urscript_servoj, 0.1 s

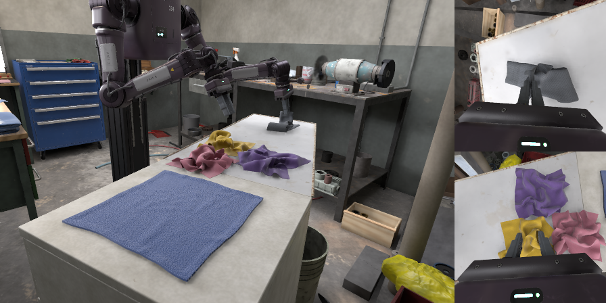R joints 4 9 -23 119 -36 -93 61, 474 -81 945, 48 0 -88, 0 -100 0, 33. L joints 25 12 14 78 -61 -92 33, 580 358 886, 20 17 -97, -15 -97 -20, 4. Torso joints 786. Base. Camera 910 -1006 1160, -40 85 -34, 90 44 4
servoj([0.0649, 0.1586, -0.3955, 2.0756, -0.6357, -1.6212, 1.0570]) # right
rq_move(178) # right
servoj([0.4432, 0.2058, 0.2496, 1.3531, -1.0617, -1.6026, 0.5807]) # left
rq_move(245) # left
set_torso([0.786])
set_base([0.000, 0.000, 0.0000])

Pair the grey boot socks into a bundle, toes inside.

servoj([0.0638, 0.1590, -0.3950, 2.0767, -0.6358, -1.6208, 1.0568]) # right
servoj([0.4160, 0.2243, 0.1541, 1.3963, -1.0160, -1.6137, 0.6399]) # left
set_base([0.000, 0.000, -0.0001])
